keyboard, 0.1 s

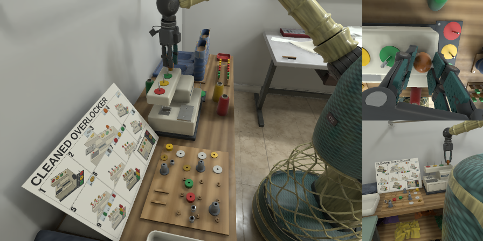R -50 384 843, 0 100 0, 45 0 89, 29. Base. Camera 617, 0 66 75, 100 0 0

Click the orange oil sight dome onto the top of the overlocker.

> f3 s1 x8
